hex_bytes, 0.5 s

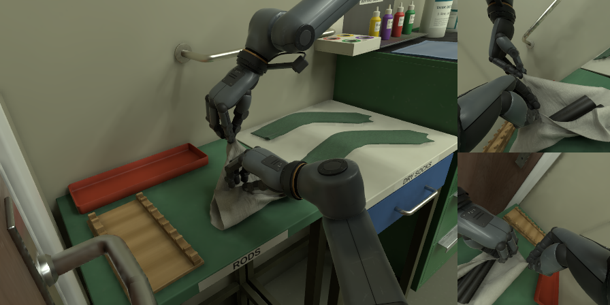R -15 282 593, -8 99 12, -82 0 -57, 0, tips 15 43 123, 24 50 125, 6 48 125, -13 48 121. L 11 370 547, -46 78 43, 56 62 -54, 1, tips 14 -39 122, 24 -54 124, 6 -60 125, -14 -58 121. Camera 425, -3 48 88, 100 7 0

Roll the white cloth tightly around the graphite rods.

800800800800800800FFF8008008008008008008008008008008008008067A37F7800800800DCF8157F380480C7EC8028008177F17FB7D8800
